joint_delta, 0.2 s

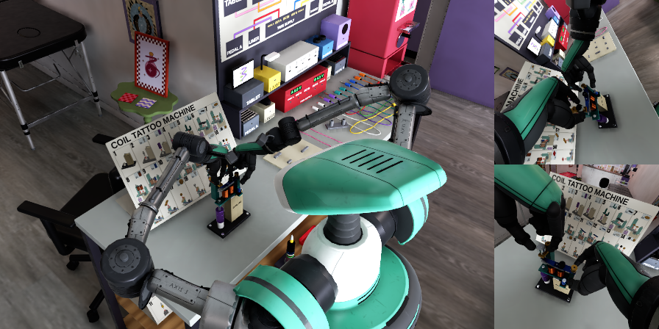R joints -15 131 16 128 87 -19 75, 467 -150 1061, 1 43 -90, 100 4 4, 17, tips 15 24 124, 15 69 125, 6 44 74, -10 40 66, -21 39 60. L joints 101 27 -80 96 98 -63 -1, 464 -73 1111, 0 -3 -100, -33 94 -3, 10, tips 15 -29 125, 15 -64 126, 6 -44 74, -10 -40 66, -21 -39 59. Torso joints 277. Base. Camera -223 566 1950, 51 -56 -65, -74 -67 0

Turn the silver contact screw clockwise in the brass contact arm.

R498500501499500500500501t500500500i500500500m500500500r500500499l500500500 L499500499499500501500501t500500500i500500500m500500499r500500500l500500500 B500500500
